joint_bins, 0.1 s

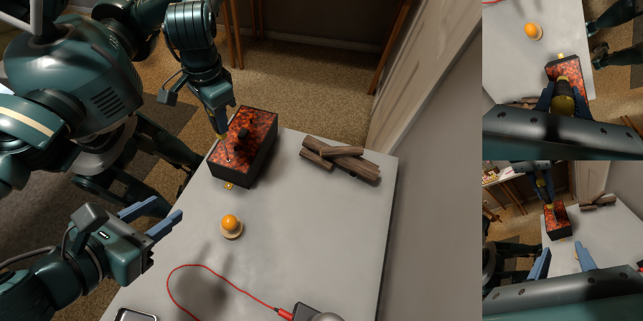R joints 70 93 -56 112 -38 71 -57, 379 -298 261, 22 79 -57, 96 -28 -1, 46. L joints 111 0 -87 78 -70 98 -52, 413 -76 249, 0 0 -100, -75 66 0, 33. Torso joints 305. Base. Camera 587 -409 628, -22 52 -82, 97 23 -11

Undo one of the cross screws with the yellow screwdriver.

128 128 128 128 128 128 128 107 133 128 121 128 135 123 172 0 128 128 128 128
